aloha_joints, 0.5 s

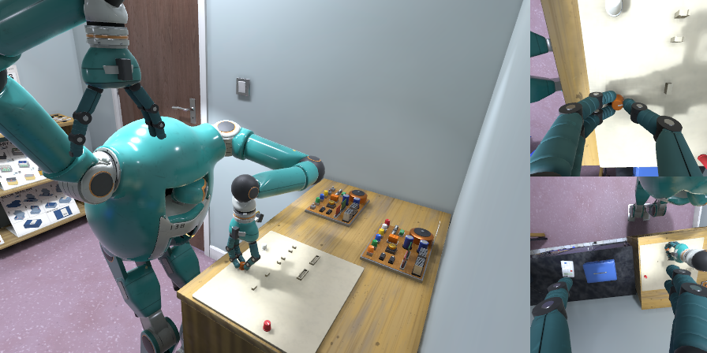R joints 29 146 29 85 -31 113 121, 330 -291 448, 0 0 -100, 0 100 0, 126, tips 0 -75 146, 12 74 147, -12 74 147. L joints 99 37 -67 117 -97 97 101, 371 1 29, 0 0 -100, 100 0 0, 9, tips 0 14 146, 12 -11 147, -12 -12 147. Torso joints 401. Base. Camera 850 -575 624, -54 74 -40, 79 61 5
[1.731, 0.646, -1.164, 2.050, -1.696, 1.688, 1.756, 0.07, 0.000, 0.014, 0.146, 0.012, -0.011, 0.147, -0.012, -0.012, 0.147, 0.507, 2.557, 0.509, 1.492, -0.537, 1.979, 2.110, 1.00, 0.000, -0.075, 0.146, 0.012, 0.074, 0.147, -0.012, 0.074, 0.147, 0.401, 0.000, 0.000, 0.000]

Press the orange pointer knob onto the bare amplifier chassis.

[1.730, 0.646, -1.165, 2.050, -1.697, 1.688, 1.756, 0.00, 0.000, -0.003, 0.138, 0.012, 0.001, 0.141, -0.012, 0.002, 0.141, 0.508, 2.557, 0.509, 1.492, -0.537, 1.980, 2.110, 1.00, 0.000, -0.075, 0.146, 0.012, 0.074, 0.147, -0.012, 0.074, 0.147, 0.401, 0.000, 0.000, 0.000]
